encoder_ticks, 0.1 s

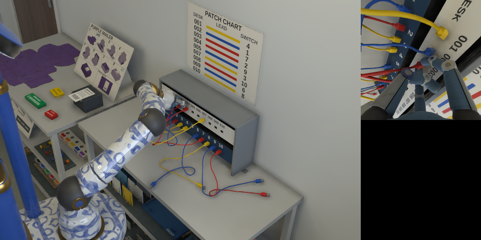R joints 5 59 71 88 71 -63 -93, 665 327 193, 75 9 -65, 65 7 76, 18, tips 0 27 100, 13 1 142, -12 1 143. Torso joints 500. Base. Camera -183 -1025 1291, 43 68 -59, 85 -53 0
2107,2722,2860,3055,2852,1336,994,18,0,27,100,13,1,142,-12,1,143,500,0,0,2048

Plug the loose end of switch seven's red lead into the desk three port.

2108,2721,2860,3058,2852,1335,996,25,0,27,100,21,5,141,-20,6,142,500,0,0,2048
